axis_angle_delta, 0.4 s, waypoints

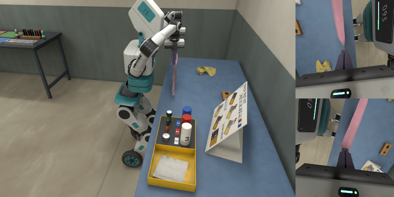R 300 -133 288, 2 3 -100, 99 15 3, 2. L 307 115 296, 2 -4 -100, -100 3 -2, 2. Base. Camera 331 -1447 888, -14 81 -57, 99 16 -1

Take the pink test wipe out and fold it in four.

right position: -3.0 -0.1 0.0; rotation: -0.05 1.00 -0.06 1.3; gripper: 0.3
left position: -3.1 0.3 0.9; rotation: 0.05 1.00 0.06 1.2; gripper: 0.5
base: 0.0 0.0 0.0
